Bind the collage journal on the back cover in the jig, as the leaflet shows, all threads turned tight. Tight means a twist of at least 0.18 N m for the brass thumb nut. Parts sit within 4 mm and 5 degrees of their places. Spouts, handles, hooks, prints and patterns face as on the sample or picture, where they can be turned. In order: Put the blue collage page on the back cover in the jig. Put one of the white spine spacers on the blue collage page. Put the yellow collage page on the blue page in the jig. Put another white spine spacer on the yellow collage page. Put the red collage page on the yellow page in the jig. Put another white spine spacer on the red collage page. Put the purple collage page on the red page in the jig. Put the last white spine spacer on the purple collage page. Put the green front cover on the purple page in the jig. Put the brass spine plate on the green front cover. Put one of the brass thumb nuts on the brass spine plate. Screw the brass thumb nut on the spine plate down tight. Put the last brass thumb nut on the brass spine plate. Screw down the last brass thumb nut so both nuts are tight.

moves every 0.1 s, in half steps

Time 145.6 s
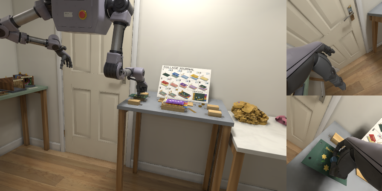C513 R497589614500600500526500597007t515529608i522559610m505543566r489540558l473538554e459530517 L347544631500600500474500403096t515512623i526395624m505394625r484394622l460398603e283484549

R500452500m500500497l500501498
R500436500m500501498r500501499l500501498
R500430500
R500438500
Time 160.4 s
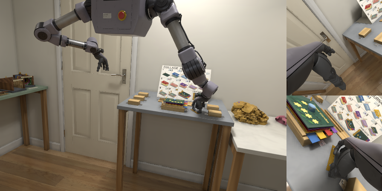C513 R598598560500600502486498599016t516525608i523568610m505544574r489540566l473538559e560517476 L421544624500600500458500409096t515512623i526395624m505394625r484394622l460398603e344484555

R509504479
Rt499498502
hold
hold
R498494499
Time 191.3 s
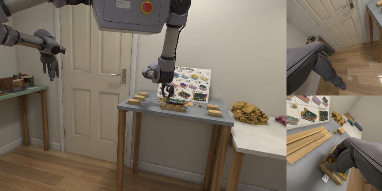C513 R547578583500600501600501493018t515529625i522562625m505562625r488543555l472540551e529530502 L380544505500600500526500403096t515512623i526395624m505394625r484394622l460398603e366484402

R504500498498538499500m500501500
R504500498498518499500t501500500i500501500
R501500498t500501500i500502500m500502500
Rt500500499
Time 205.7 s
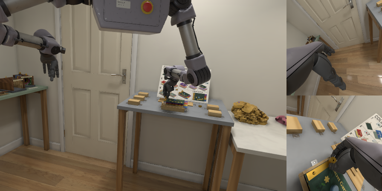C513 R547578583499600500481500598018t515530624i522562625m505562625r488541557l473539552e568525480 L380544505500600500526500403096t515512623i526395624m505394625r484394622l460398603e366484402

R503500502501616498500
R503500502499614497500m500492497r500502499l500501499
R503500502499612497500
R503500502499616497500
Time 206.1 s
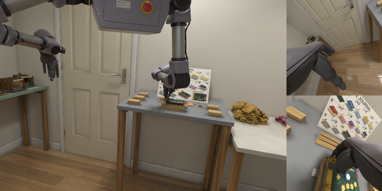C513 R547579583499600499558501581018t515529624i522562625m505562625r488543556l472540551e545531480 L380544505500600500526500403096t515512623i526395624m505394625r484394622l460398603e366484402

R504498501499616497500
R504500501499614497500
R503500499499610497500
R503498499499596497500
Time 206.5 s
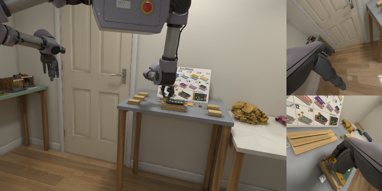C513 R547578583499600500599501516018t515529624i522561625m505562625r488543556l472540551e531531495 L380544505500600500526500403096t515512623i526395624m505394625r484394622l460398603e366484402

R503498499498578499500t500508498i500497499m500496499
R503498499498558499500t501500500i500499500m500499500
Rt500499500i500501500m500500499
R503500499500494500500m500501499
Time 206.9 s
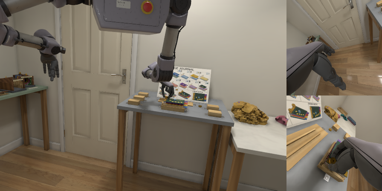C513 R547578583500600500598500483021t515527625i522562625m505562625r488543556l472540551e528528506 L381544505500600500526500403096t515512623i526395624m505394625r484394622l460398603e366484402

R500500500500460500500t501500500i500502500
R500502500500432500500t501500500m500502500
R499502497500410500500t500498499i500504500m500503500
R501502498500396500500t500497499i500503500
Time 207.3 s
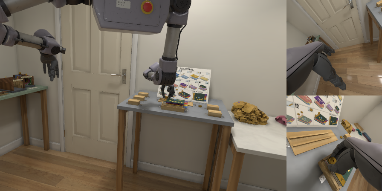C513 R547579583500600499595500532025t515525624i522565625m505565625r488543556l472540551e531531496 L381544505500600500526500403096t515512623i526395624m505394625r484394622l460398603e366484402

R500500500500388500500m500502500
R500498500502384501500t499500500i500502500m500503500r500498504l500499503
R498498499502384501500r500499505l501498505
R498500499502384501500t500502501m500502501r500499505l501498506
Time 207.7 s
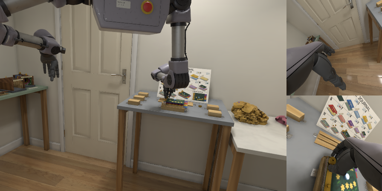C513 R547579583501600499541501591029t515524624i522567625m505568625r488542560l473538555e544531481 L381544505500600500526500403096t515512623i526395624m505394625r484394622l460398603e366484402

R498498499502384501500r500499506l500499505
R500498500501386503500i500501500
R500498500501386503500r500499504l500500502
R500498500501384503500r500499502
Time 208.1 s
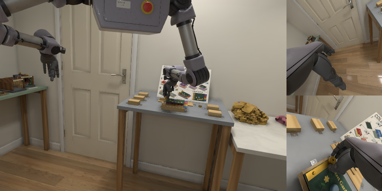C513 R547579583502600499462501592028t515525625i522568625m505569626r489541565l473538559e567525480 L381544505500600500526500403096t515512623i526395624m505394625r484394622l460398603e366484402

R499498497501384503500
R500496500499388504500
R499496502499384504500
R499496502501386503500
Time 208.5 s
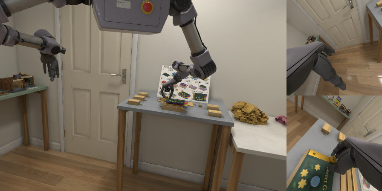C513 R547579583501600500407501536028t515525625i522569625m505569626r489540566l473538559e579518495 L381544505500600500526500403096t515512623i526395624m505394625r484394622l460398603e366484402

R497496501501392503500
R497498501498398503500
R499498502499416502500t500505500i500498501m500496500
R498498499499438502500t500506500i500496501m500494500
